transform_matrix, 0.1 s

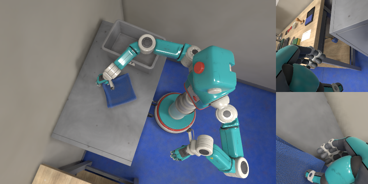R 477 -264 39, -5 10 -99, 92 -39 -8, 29, tips 10 12 82, 14 51 83, 3 51 83, -9 48 81, -19 49 73. L 301 199 151, -1 0 -100, -100 1 1, 43, tips 10 -4 82, 14 -58 83, 2 -57 83, -8 -58 80, -18 -59 72. Camera 439 87 1033, -11 -23 -97, -90 44 0
right matrix: 0.397 0.916 -0.048 0.477 0.915 -0.391 0.101 -0.264 0.074 -0.084 -0.994 0.039; gripper: 0.029; thumb: 0.010 0.012 0.082; index: 0.014 0.051 0.083; middle: 0.003 0.051 0.083; ring: -0.009 0.048 0.081; little: -0.019 0.049 0.073
left matrix: -0.005 -1.000 -0.007 0.301 -1.000 0.005 0.000 0.199 0.000 0.007 -1.000 0.151; gripper: 0.043; thumb: 0.010 -0.004 0.082; index: 0.014 -0.058 0.083; middle: 0.002 -0.057 0.083; ring: -0.008 -0.058 0.080; little: -0.018 -0.059 0.072

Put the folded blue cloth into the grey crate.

right matrix: 0.401 0.915 -0.048 0.477 0.913 -0.395 0.102 -0.264 0.074 -0.085 -0.994 0.040; gripper: 0.030; thumb: 0.010 0.011 0.082; ring: -0.008 0.052 0.080; little: -0.018 0.053 0.072
left matrix: -0.005 -1.000 -0.007 0.301 -1.000 0.005 0.001 0.199 -0.001 0.007 -1.000 0.151
